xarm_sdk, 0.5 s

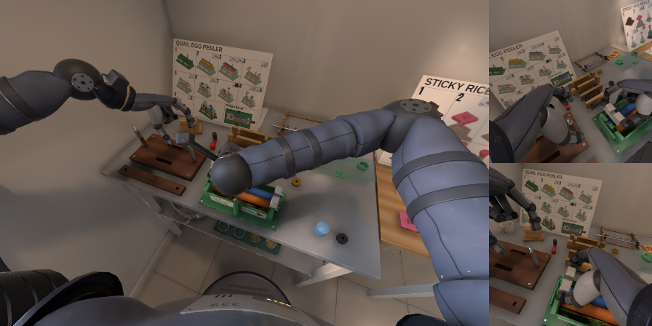R 430 123 123, 15 47 -87, 96 -29 1, 50, tips 15 13 124, 24 79 125, 6 79 125, -10 43 56, -22 42 51. L 483 228 193, -17 -39 -91, -91 42 0, 64, tips 15 -7 124, 24 -86 125, 7 -86 126, -10 -40 66, -22 -39 59. Base. Head 6 52. Camera 125 9 542, 61 7 -79, 11 -99 0
right.set_servo_cartesian([430.1, 123.1, 122.9, 179.6, -29.8, 73.2])
right.set_gripper_position(447)
right.move_thumb(15.3, 13.1, 124.4)
right.move_index(23.6, 78.6, 125.2)
right.move_middle(6.1, 78.5, 125.2)
right.move_ring(-10.1, 43.3, 55.6)
right.move_little(-21.7, 41.6, 51.0)
left.set_servo_cartesian([483.4, 228.2, 192.7, -179.7, -25.1, -114.8])
left.set_gripper_position(570)
left.move_thumb(15.3, -6.9, 124.5)
left.move_index(23.5, -86.2, 125.4)
left.move_middle(6.5, -86.4, 125.5)
left.move_ring(-9.8, -40.3, 65.7)
left.move_little(-21.7, -39.1, 59.3)
base.move(0.0, 0.0, 0.0)
head.move(6.3, 52.3)

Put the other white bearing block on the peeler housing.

right.set_servo_cartesian([419.6, 141.1, 115.0, 179.7, -30.0, 75.6])
right.set_gripper_position(314)
right.move_thumb(17.0, 35.8, 120.5)
right.move_index(22.5, 66.5, 123.6)
right.move_middle(5.9, 66.3, 122.5)
right.move_ring(-10.2, 43.6, 55.3)
right.move_little(-21.1, 41.1, 51.7)
left.set_servo_cartesian([483.5, 227.6, 192.9, -179.7, -25.1, -114.7])
left.set_gripper_position(572)
left.move_thumb(14.5, -7.1, 124.5)
left.move_index(23.5, -86.4, 125.7)
left.move_middle(6.6, -86.9, 125.6)
left.move_ring(-9.9, -41.1, 65.0)
left.move_little(-21.3, -39.5, 59.0)
